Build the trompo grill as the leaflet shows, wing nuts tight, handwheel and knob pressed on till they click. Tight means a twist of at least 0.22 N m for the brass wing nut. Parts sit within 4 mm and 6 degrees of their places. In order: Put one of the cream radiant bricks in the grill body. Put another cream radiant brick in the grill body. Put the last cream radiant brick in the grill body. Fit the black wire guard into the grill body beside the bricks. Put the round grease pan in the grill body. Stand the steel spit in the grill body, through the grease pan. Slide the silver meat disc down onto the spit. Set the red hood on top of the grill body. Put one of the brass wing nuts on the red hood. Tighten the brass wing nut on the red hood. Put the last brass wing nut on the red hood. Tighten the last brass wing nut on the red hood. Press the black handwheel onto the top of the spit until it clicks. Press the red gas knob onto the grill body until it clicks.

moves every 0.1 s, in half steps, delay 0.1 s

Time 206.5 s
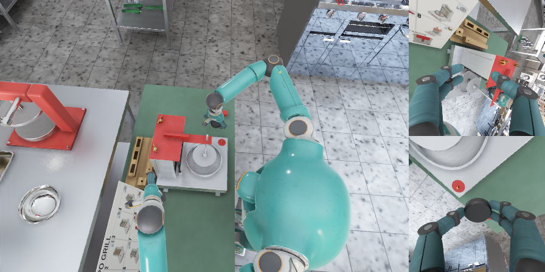C561 R529739400514598514431500572040t500472644i512529646m488529646e582672433 L465703310487577563485436575050t500534646i512467647m488467647e486697211

R510402437500548500500
R507404437499552498500
R500404434499554498500
R492404433500558500500
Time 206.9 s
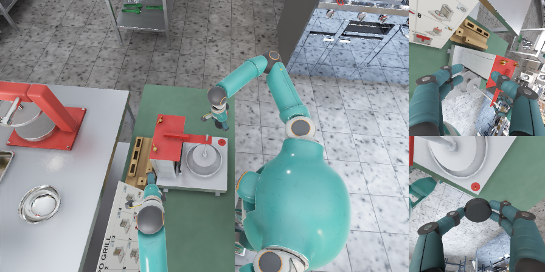C561 R530718386518598507462500593040t500472644i512529646m488529646e576665430 L466703310487577563484436575050t500534646i512467647m488467647e486697210

R478406436502560499500e449450473
R467414437500558497500e449436466
R449432441500554500500e450436461
R439452446500550500500e450444458
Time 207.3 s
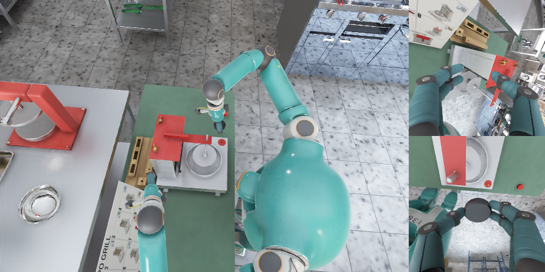C561 R523699372520598499505500600040t500472644i512529646m488529646e564653423 L466703309487577563484436575050t500534646i512467647m488467647e486697210

R441474460500540500500e459458463 L500498500
R454492473500528500500e466480473
R475498487498514501500e483494488
hold
